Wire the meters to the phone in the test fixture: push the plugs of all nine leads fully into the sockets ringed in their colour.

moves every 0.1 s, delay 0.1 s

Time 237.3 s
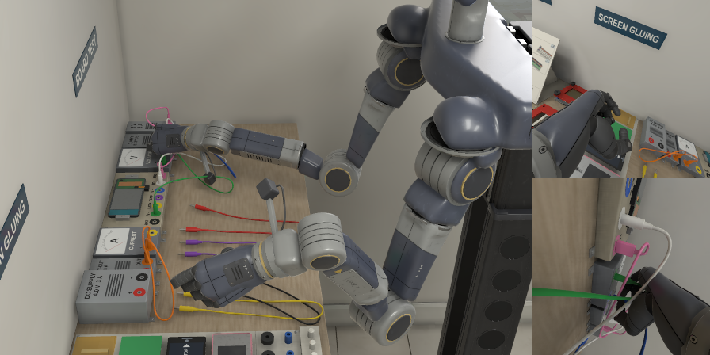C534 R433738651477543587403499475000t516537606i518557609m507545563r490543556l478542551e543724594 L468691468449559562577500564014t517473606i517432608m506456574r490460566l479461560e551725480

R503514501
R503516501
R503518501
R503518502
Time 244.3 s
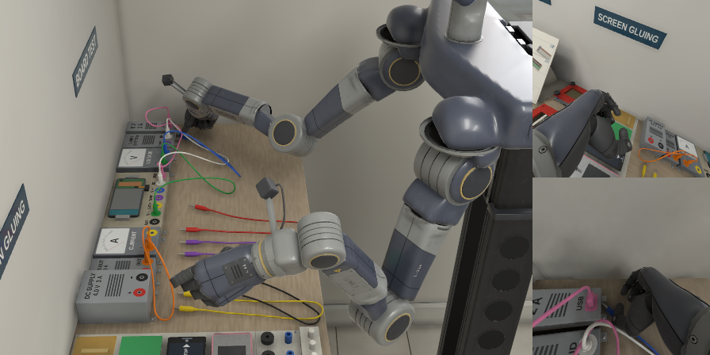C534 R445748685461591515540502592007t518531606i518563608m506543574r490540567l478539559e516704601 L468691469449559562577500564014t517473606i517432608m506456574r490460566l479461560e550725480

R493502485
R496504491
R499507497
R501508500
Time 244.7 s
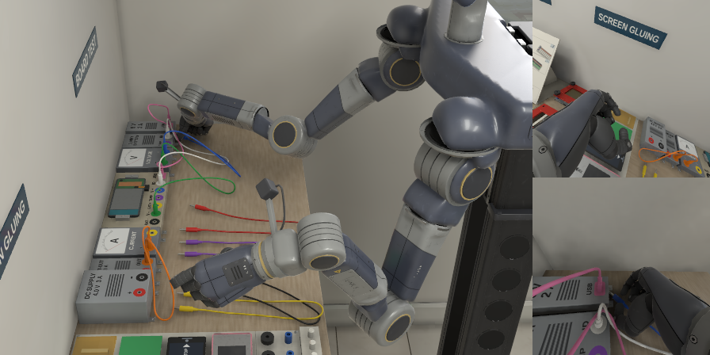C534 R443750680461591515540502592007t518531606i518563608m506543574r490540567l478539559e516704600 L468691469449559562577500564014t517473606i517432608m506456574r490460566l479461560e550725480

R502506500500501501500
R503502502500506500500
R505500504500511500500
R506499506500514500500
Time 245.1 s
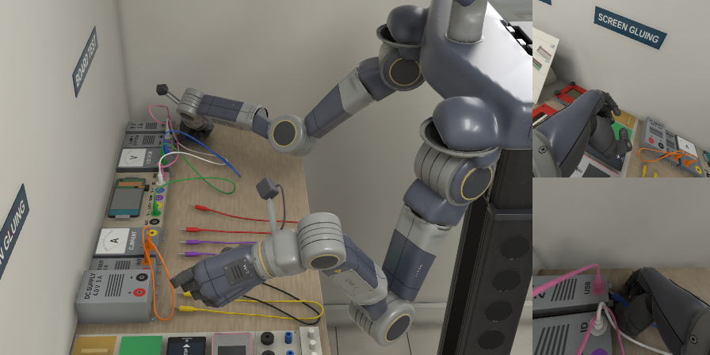C534 R443752681462591518546502589007t518531606i518563608m506543574r490540567l478539559e516703601 L468691469449559562577500564014t517473606i517432608m506456574r490460566l479461560e550725480

R506500506500515500500
R504500505500514500500
R504501503500512500500
R503500502500507500500i499501500
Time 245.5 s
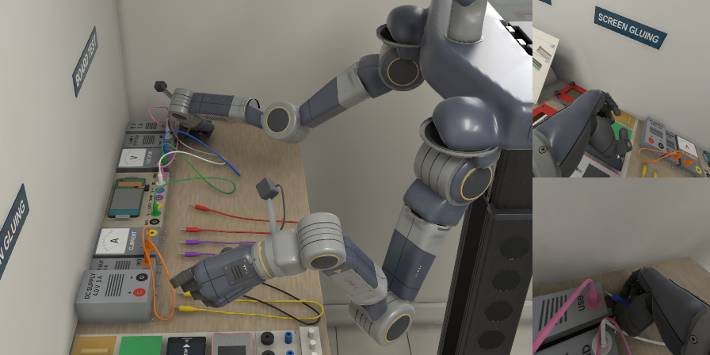C534 R445752683466591526563502577007t518531606i518563608m506543574r490540567l478539559e512698606 L468691469449559562577500564014t517473606i517432608m506456574r490460566l479461560e550725480

hold
hold
hold
Rt500505500i500496500
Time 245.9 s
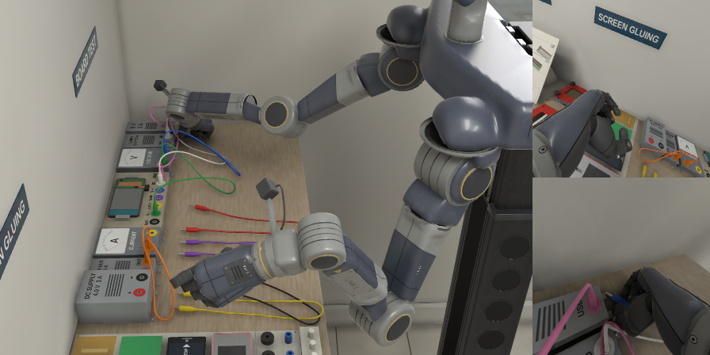C534 R445752684467591527566502575007t518531606i518563607m506543574r490540567l478539559e511696609 L468691469449559562577500564014t517473606i517432608m506456574r490460566l479461560e550725480

hold
Ri501495500
Ri501495500
R501500499t500497500i500499500
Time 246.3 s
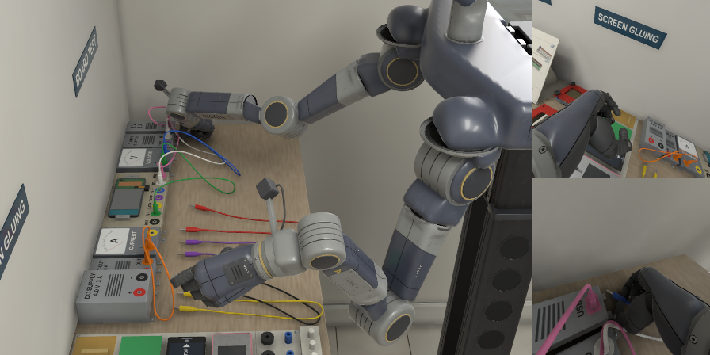C534 R445752684467591527566502575001t518535606i518559608m506543574r490540567l478539559e511696609 L468691469449559562577500564014t517473606i517432608m506456574r490460566l479461560e550725480

Rt501503497i501495497m500500499r500500498l501500499
Rt501510494i502490494m501500497r500500497l501500497
Rt501514493i502488493r500500497
R502498500t501510495i501490495m500500497r500500497l501500497
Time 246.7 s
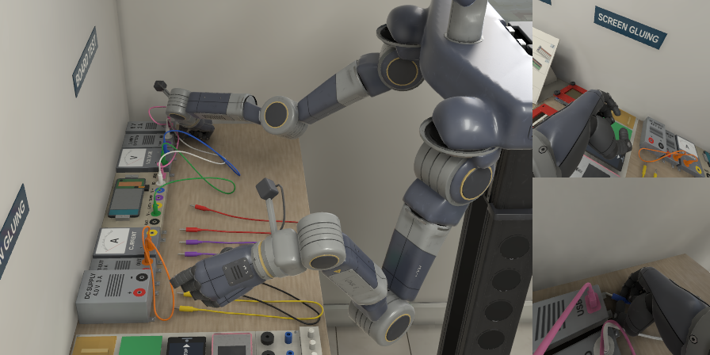C534 R445753683467591527566502575000t518536605i519557607m506543572r490540564l479539557e511696609 L468691469449559562577500564014t517473606i517432608m506456574r490460566l479461560e550725480

R503495500t501506498i501494498m500500497r500500497
R504491501t501505498i501495498m500500497r500500497l500500498
R507489503i501494498m500500497r500500497l500500498
R510490504m500500497r500500497l500500498
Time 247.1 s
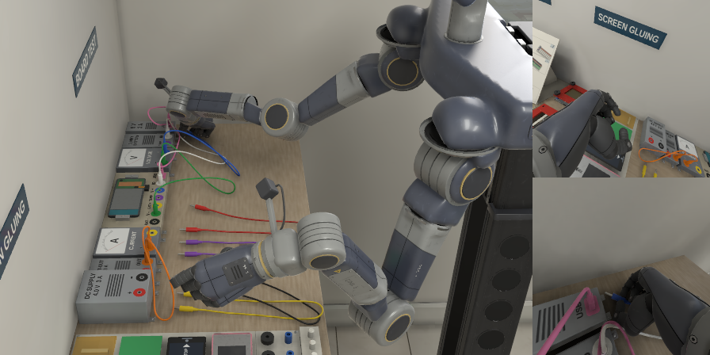C534 R446750684467591527566502575000t518536606i519557607m507543568r490540561l479539554e511696607 L468691469449559562577500564014t517473606i517432608m506456574r490460566l479461560e550725480

R511491504i501494497m500500497r500501497l500501498
R510491505e501502494
R507494503m500501498l500501499
Rr499501499l500501499
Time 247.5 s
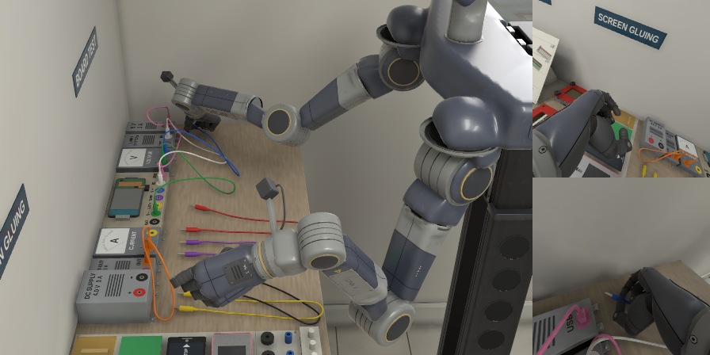C534 R450747686467591527566502575000t518536606i519556608m507543565r490541558l479540552e512699605 L468691469449559562577500564014t517473606i517432608m506456574r490460566l479461560e550725480

hold
hold
R501492500499495498500m500501499r500501499l500501499
R501484499497489495500
R500476498495482492500
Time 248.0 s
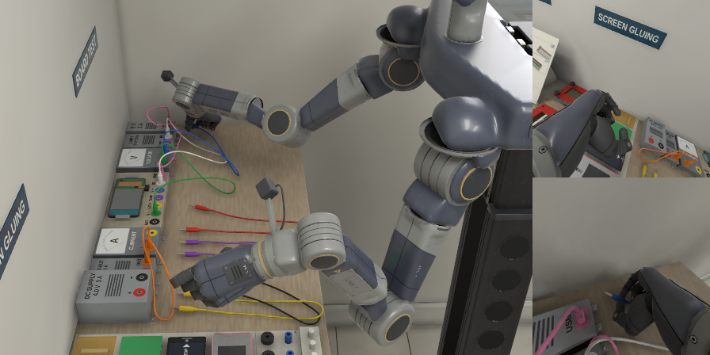C534 R450745686468591525564502577000t518536606i519556608m507545563r490542557l478542551e512699604 L468691469449559562577500564014t517473606i517432608m506456574r490460566l479461560e550725480

R499470497494478490500
R499468497495477489500
R499469497496476488500
R498470495497476487500
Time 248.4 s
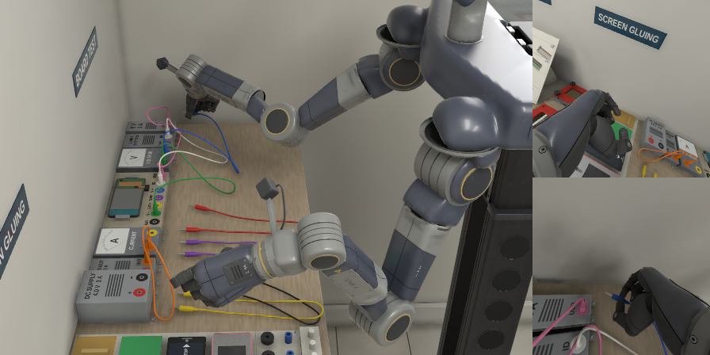C534 R450732684478597508535501594000t518536606i519556608m506545563r490542556l478542551e510696602 L468691469449559562577500564014t517473606i517432608m506456574r490460566l479461560e550725480

R498471493498476487500
R498476488499476487500e494489495
R496481482500476487500
R495487475502476487500
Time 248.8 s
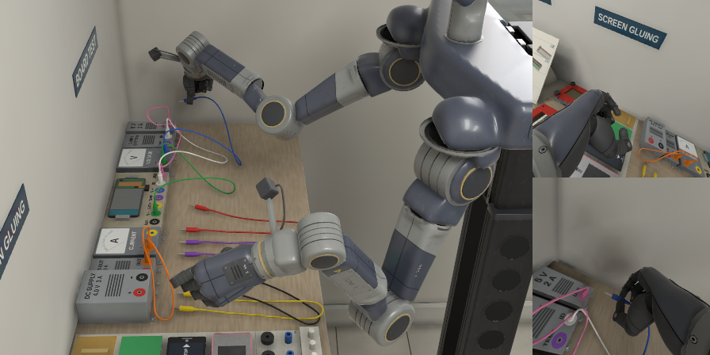C534 R449722681493600500504500600000t518536606i519556608m506545563r490542556l478542551e508692601 L468691469449559562577500564014t517473606i517432608m506456574r490460566l479461560e550725480

R494492470503476488500
R494496466503477488500
R494496465504477488500
R495497464506476489500
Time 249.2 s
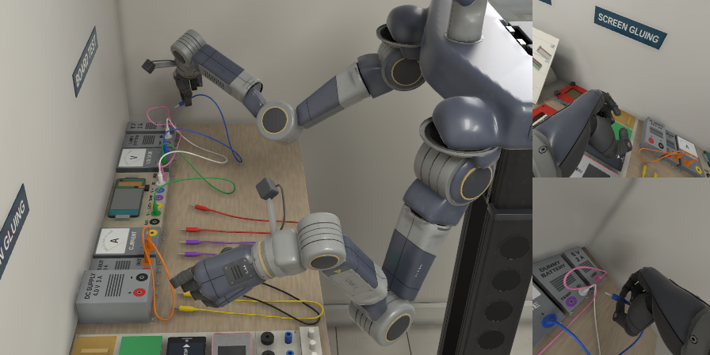C534 R446718666514599506464499593000t518536606i519556608m506545563r490542556l478542551e509694593 L468691469449559562577500564014t517473606i517432608m506456574r490460566l479461560e550725480

R495497464507476489500
R495498464507477490500
R495497464508477491500
R495498464509477491500e512511481
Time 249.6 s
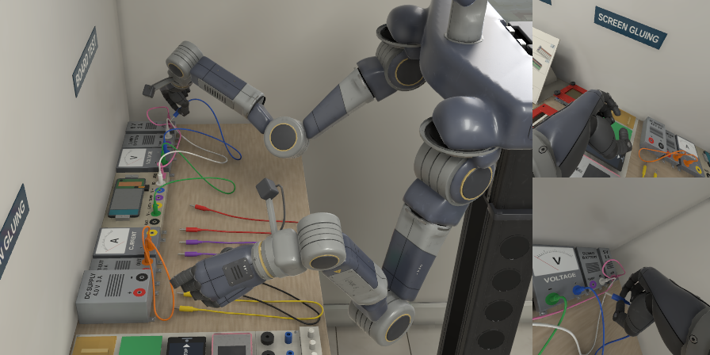C534 R444717653524595521437499577000t518536606i519556608m506545563r490542556l478542551e512698587 L468691469449559562577500564014t517473606i517432608m506456574r490460566l479461560e550725480

R495498464510477492500e514511482
R496497464511476494500e516514485
R497497464511476495500
R497498464511477495500
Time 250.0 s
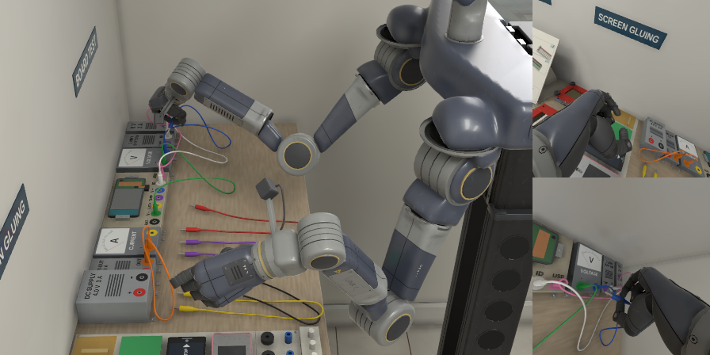C534 R441716636522586547411498546000t518536606i519556608m506545563r490542556l478542551e521706578 L468691469449559562577500564014t517473606i517432608m506456574r490460566l479461560e550725480

R497498464511477496500
R497498464512477498500
R498499465512477499500
R498500467512476500500
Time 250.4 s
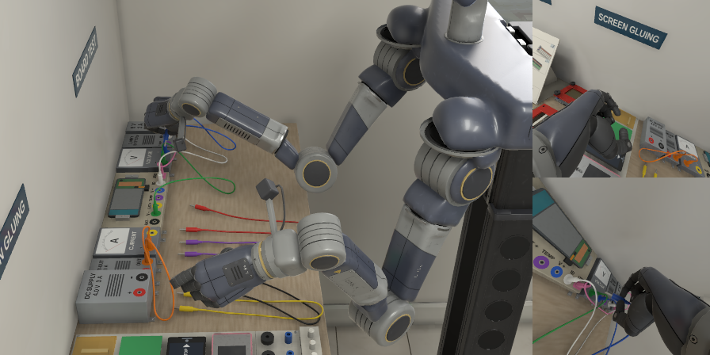C534 R439715621506574567401497512000t518536606i519556608m506545563r490542556l478542551e530713576 L468691469449559562577500564014t517473606i517432608m506456574r490460566l479461560e550725480

R498502470512476501500
R497509477512477502500
R496517486512477503500
R494526496512476504500t500506497r500501500
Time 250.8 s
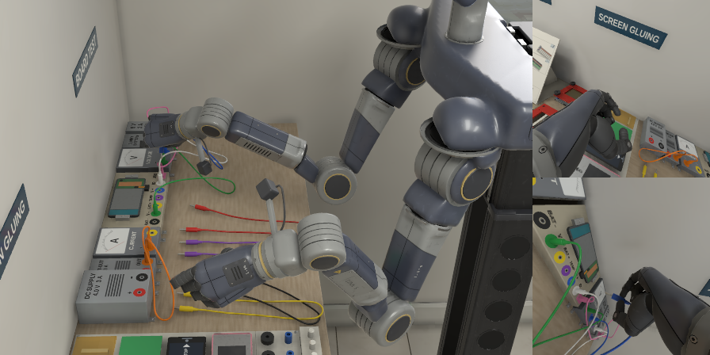C534 R437716610482562576402497480000t518536606i519556608m506545563r490542556l478542551e539719578 L468691468449559562577500564014t517473606i517432608m506456574r490460566l479461560e550725480

R494531503511477505500t500508496i501493496
R495528505508481505500t501509496i502491495
R497521504506485505500t501510495i502490494
R499513503504491503500t500506497i501494496r500501499
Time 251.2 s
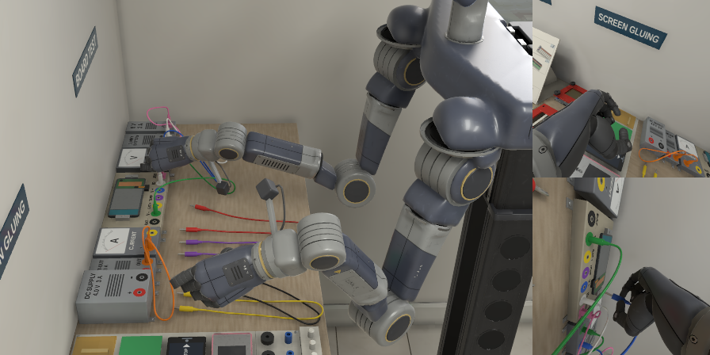C534 R433727609454548575414497449000t518536606i519556608m506545563r490543556l478542551e551726587 L468691469449559562577500564014t517473606i517432608m506456574r490460566l479461560e550725480

R500506502502496501500i501495497
R500501501
hold
Ri501494497
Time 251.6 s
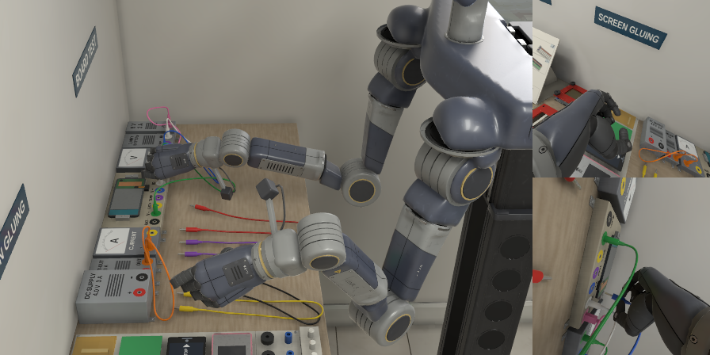C534 R432731610446543572419497441000t517536606i519557608m506545563r490544555l478542550e554728589 L468691469449559562577500564014t517473606i517432608m506456574r490460566l479461560e550725480

hold
hold
hold
R502507499502500502500
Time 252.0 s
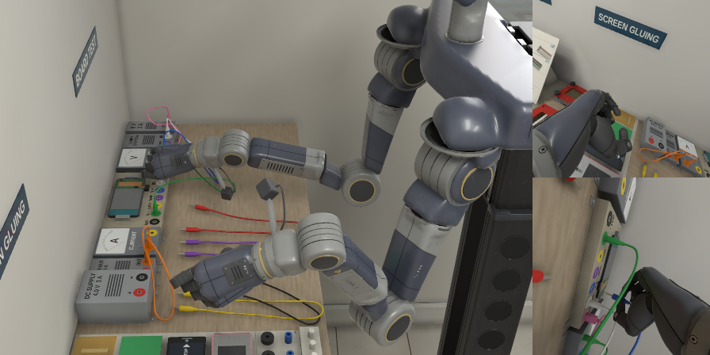C534 R432731610446544572419497441000t517536606i519557608m506545563r490544555l478542550e554728589 L468691469449559562577500564014t517473606i517432608m506456574r490460566l479461560e550725480

R503514498504499502500
R504514498504499502500
R503508499503500501500
R502506499
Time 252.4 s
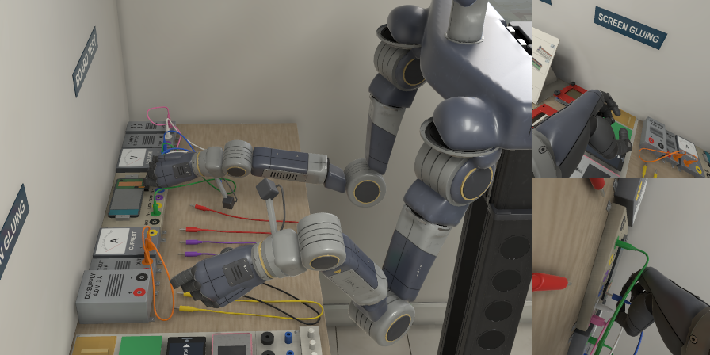C534 R433735609444539574420498440000t517536606i519557608m506545563r490544555l478542550e557728590 L468691469449559562577500564014t517473606i517432608m506456574r490460566l479461560e550725480

R501505500
R502503500
R503501500
R501500500
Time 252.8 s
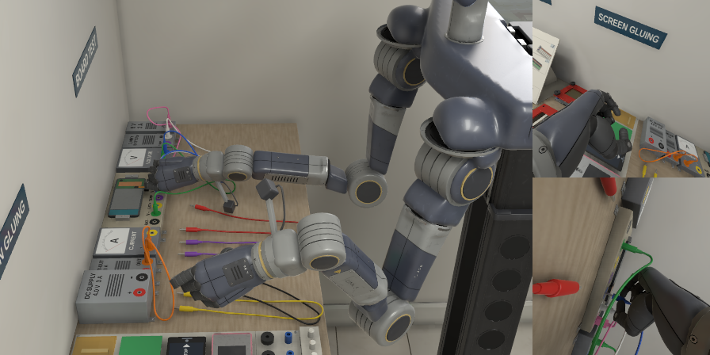C534 R433737609445538574420499441000t517536606i518557608m506545563r490544555l478542550e558729590 L468691469449559562577500564014t517473606i517432608m506456574r490460566l479461560e550725480

R498500501
R499501501
R502502500
Rt502505497
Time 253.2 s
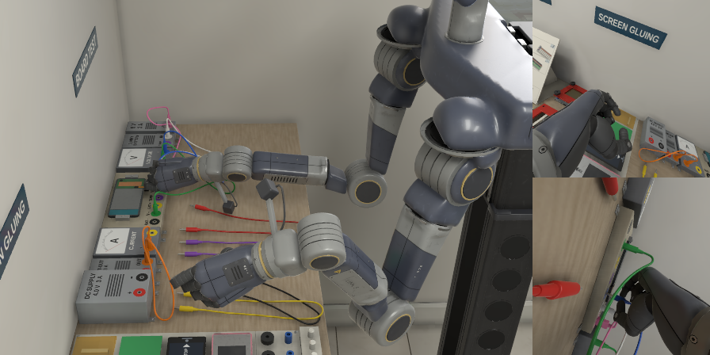C534 R433738609445538574420499441000t517536606i519557608m506545563r490544555l478542550e557728589 L468691469449559562577500564014t517473606i517432608m506456574r490460566l479461560e550725480

R501501500
hold
hold
Rt501507497i501494497
Rt502509496i502492496
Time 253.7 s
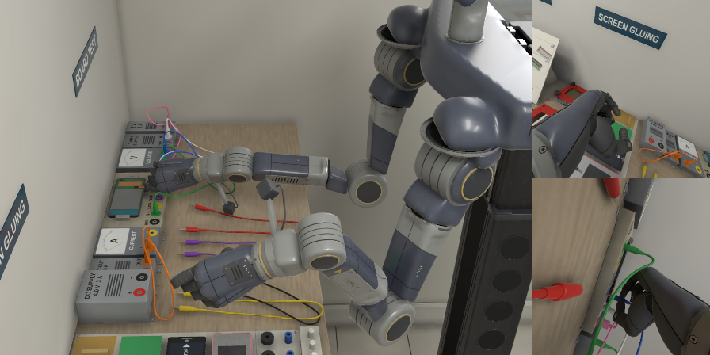C534 R433738609445538574420499441000t518536605i519556608m506545563r490544555l478542550e558729589 L468691469449559562577500564014t517473606i517432608m506456574r490460566l479461560e550725480

R501501501t502512494i502489494r500499501l500500501
R502501500497500499500t503518489i503484489m500500501
R502502500495500497500t504523485i505480485
R501504500496500498500
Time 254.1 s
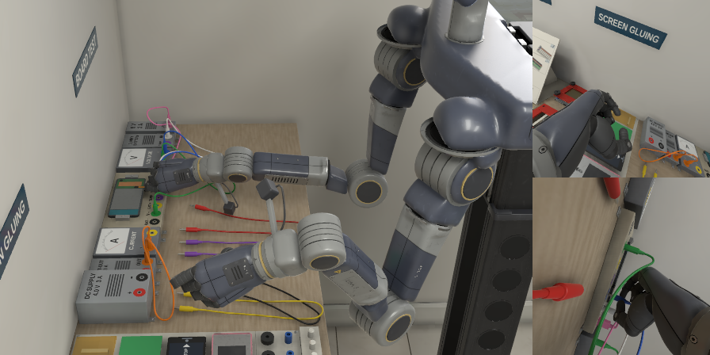C534 R433739609445540573420498441000t518536605i519556608m506545563r490543556l478542551e558729590 L468691469449559562577500564014t517473606i517432608m506456574r490460566l479461560e550725480

R501506499498500499500i505479484
R502507499t504523484m500500499
R502509500r500501499
R502510500
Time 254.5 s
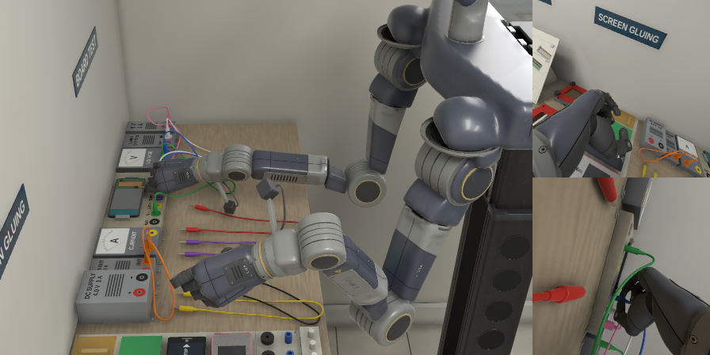C534 R433740608446544572419498441000t517537606i518557608m506545563r490543556l478542551e557728590 L468691469449559562577500564014t517473606i517432608m506456574r490460566l479461560e550725480

R502511501
R502512501
R503515501
R503517501
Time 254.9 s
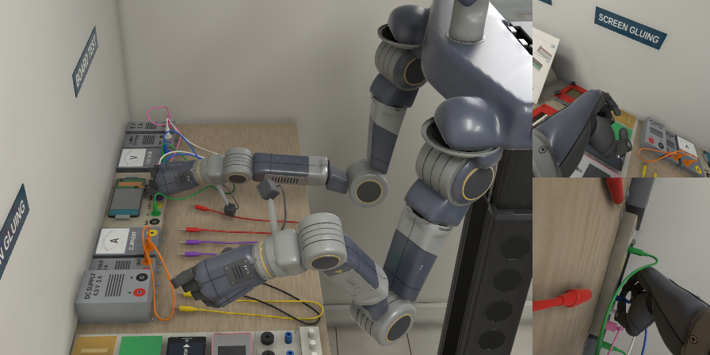C534 R433742608445543572420497441000t516537605i518557608m507545562r490544556l478542551e558728590 L468690469449559562577500564014t517473606i517432608m506456574r490460566l479461560e550725480

R503519501
hold
R502516502
R501509501t507522486i505478483
